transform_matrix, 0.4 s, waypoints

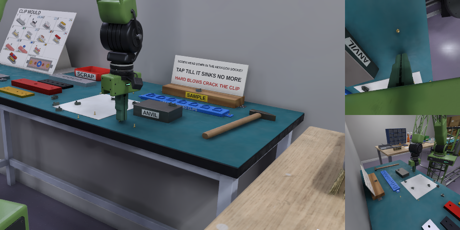R 678 -60 1, 0 0 -100, -93 36 0, 1. Camera -232 -471 338, 92 26 -30, 29 -96 5
matrix: -0.358 -0.934 -0.003 0.678 -0.934 0.358 -0.001 -0.060 0.002 0.003 -1.000 0.001; gripper: 0.001

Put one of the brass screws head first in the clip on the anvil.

matrix: -0.191 -0.982 -0.001 0.715 -0.982 0.191 -0.001 -0.102 0.001 0.000 -1.000 0.038; gripper: 0.000
